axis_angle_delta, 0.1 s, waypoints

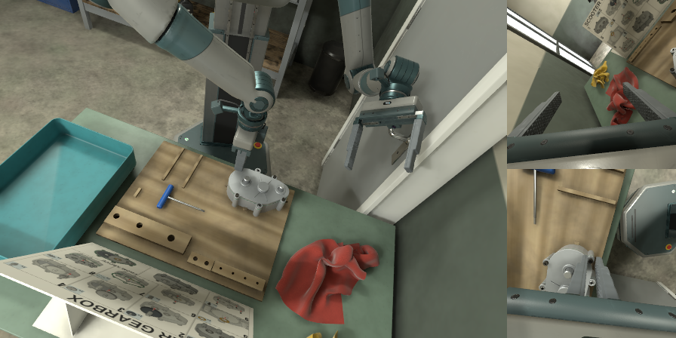R 526 3 80, 0 0 -100, -96 28 0, 16. L 643 289 268, 88 -32 -36, -48 -55 -68, 128. Base. Camera 1041 -102 757, -58 17 -79, 4 98 18

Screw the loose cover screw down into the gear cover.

right position: 0.0 -0.1 0.0; rotation: 0.03 -0.05 -1.00 5.8
left position: 0.0 0.0 0.0; rotation: 0.12 0.99 -0.06 0.1
base: 0.0 0.0 0.0
